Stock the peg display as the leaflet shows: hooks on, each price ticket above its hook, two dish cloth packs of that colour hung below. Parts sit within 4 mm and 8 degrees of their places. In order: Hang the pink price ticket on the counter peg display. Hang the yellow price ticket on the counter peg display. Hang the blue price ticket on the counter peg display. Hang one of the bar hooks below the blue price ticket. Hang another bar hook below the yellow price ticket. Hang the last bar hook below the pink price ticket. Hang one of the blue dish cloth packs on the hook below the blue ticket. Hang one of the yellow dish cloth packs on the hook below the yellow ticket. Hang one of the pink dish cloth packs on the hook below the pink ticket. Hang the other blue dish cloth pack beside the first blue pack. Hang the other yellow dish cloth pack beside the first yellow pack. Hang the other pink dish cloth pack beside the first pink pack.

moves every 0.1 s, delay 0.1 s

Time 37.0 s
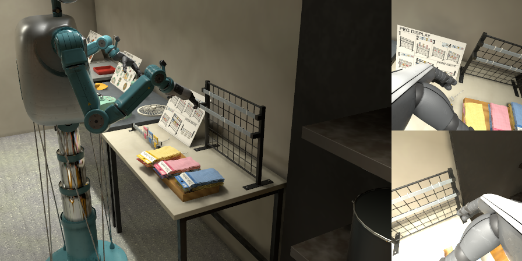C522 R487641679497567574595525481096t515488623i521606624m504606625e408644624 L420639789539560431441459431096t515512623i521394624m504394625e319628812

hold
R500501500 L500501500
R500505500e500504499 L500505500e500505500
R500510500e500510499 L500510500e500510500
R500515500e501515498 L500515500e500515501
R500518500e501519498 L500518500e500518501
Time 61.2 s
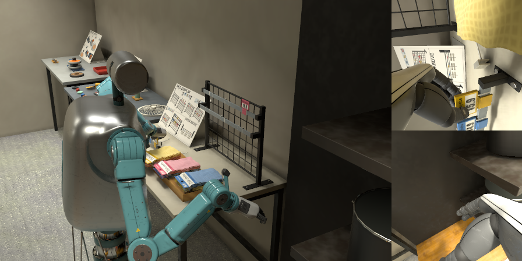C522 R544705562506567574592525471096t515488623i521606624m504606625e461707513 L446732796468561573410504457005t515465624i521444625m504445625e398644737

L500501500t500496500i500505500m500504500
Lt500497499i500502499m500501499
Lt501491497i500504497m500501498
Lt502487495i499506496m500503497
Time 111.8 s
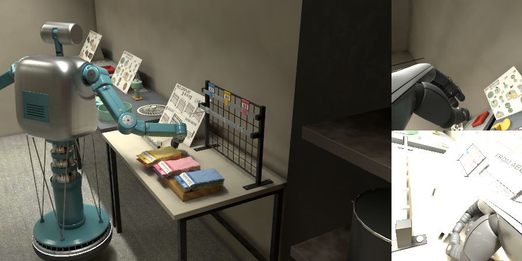C522 R468753794464593509525500597000t518537606i519551608m507544567e414694751 L254671951536557574474582448013t515467624i522439626m504439625e198677840

R500463499
R501458494500503500500
R504460485499510500500
R506468477499515500500
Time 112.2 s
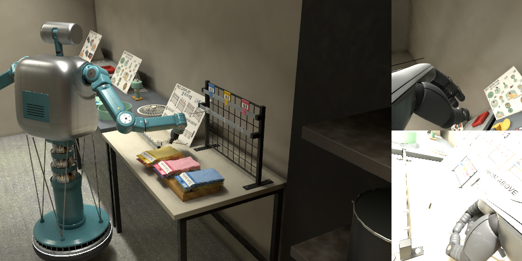C522 R468738792465593510529500596000t518537606i519551608m507544568e414691746 L254671951536557574475582448013t515467624i522439626m504439625e198676840

R507476471499518500500
R508482470498519500500t501503499i501497498m500500499
R509485471498520500500
R509485472498520500500
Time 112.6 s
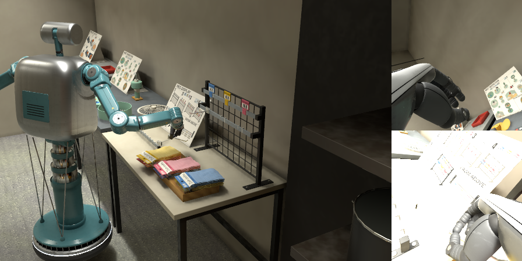C522 R472728781469594517553502585000t518537606i519551608m507544567e407688738 L254671951536557574475582449013t515467624i522439626m504439625e198676840

R509485472499520500500t500502499
R510484473498519500500i500498499
R510484475498519500500m500500501
R511484476498520500500
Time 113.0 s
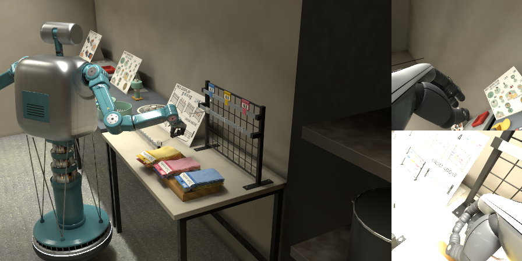C522 R476721769475594523575504566000t518537606i520551608m507544567e402687734 L254671951536557574475582448013t515467624i522439626m504439625e198676840

R511484477498520500500
R511484478498519500500
R512484479498519499500
R513485480498520499500
